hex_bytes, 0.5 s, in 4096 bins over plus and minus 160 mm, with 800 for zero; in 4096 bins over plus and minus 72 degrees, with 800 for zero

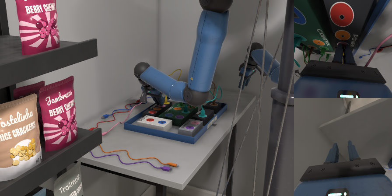R 506 588 1910, -11 92 38, -66 22 -72, 32. L 57 605 1699, 36 82 45, -78 0 62, 10. Base. Camera 1468, 0 33 95, 100 1 0

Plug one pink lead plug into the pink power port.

800800800800800800A9E8047F77FF8097FE800BBA800800800
